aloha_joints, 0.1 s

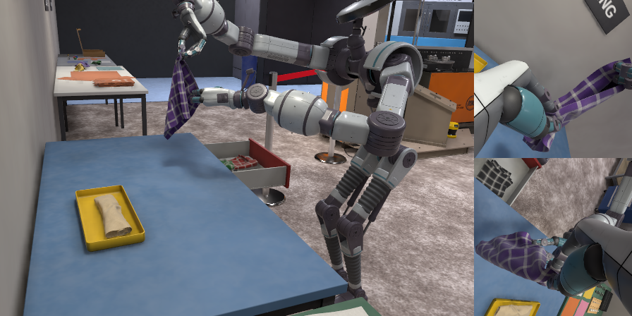R joints 124 20 -67 57 110 -96 -135, 895 -19 1295, 57 44 -69, -82 32 -46, 0, tips 17 50 153, 31 60 154, 5 62 155. L joints 89 47 -65 105 24 -24 133, 856 30 1148, 30 -94 -16, -95 -30 -1, 0, tips 20 -49 154, 31 -63 155, 7 -60 154. Torso joints 450. Base. Camera 1294 1514 1433, -36 -87 -33, -93 37 4
[1.552, 0.815, -1.135, 1.840, 0.419, -0.423, 2.325, 0.00, 0.020, -0.049, 0.154, 0.031, -0.063, 0.155, 0.007, -0.060, 0.154, 2.160, 0.356, -1.161, 1.002, 1.914, -1.671, -2.361, 0.00, 0.017, 0.050, 0.153, 0.031, 0.060, 0.154, 0.005, 0.062, 0.155, 0.450, 0.000, 0.000, 0.000]

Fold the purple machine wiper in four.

[1.596, 0.830, -1.178, 1.834, 0.468, -0.419, 2.291, 0.00, 0.025, -0.083, 0.139, 0.028, -0.040, 0.145, 0.007, -0.052, 0.150, 2.159, 0.375, -1.172, 1.042, 1.905, -1.613, -2.207, 0.00, 0.025, 0.083, 0.139, 0.028, 0.040, 0.144, 0.007, 0.050, 0.149, 0.450, 0.000, 0.000, 0.000]
